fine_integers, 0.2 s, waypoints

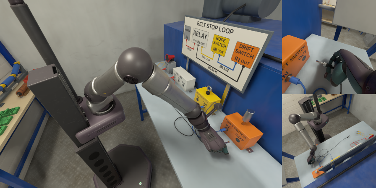R 427 -475 40, 41 -14 -90, -33 -94 -1, 2, tips 19 35 105, 19 57 107, 6 45 62, -10 43 56, -22 42 51. Base. Camera 1 -566 652, 37 69 -62, 83 -55 -11
42695,-47508,3983,29515,-5107,6767,164,1857,3455,10540,1857,5695,10711,624,4544,6210,-993,4330,5583,-2156,4154,5081,0,0,0

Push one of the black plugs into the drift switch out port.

42694,-47665,3958,29465,-5173,6755,0,1857,4055,10340,1957,5095,10411,625,4547,6203,-1006,4358,5560,-2156,4254,5081,14,-12,-4
